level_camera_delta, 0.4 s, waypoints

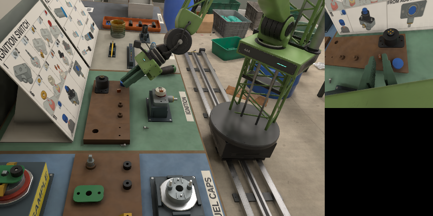R -86 507 805, -73 62 -30, -38 0 93, 18. Base. Camera 559, 6 59 80, 99 -11 0

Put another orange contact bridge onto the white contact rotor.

R478519492 B500500500
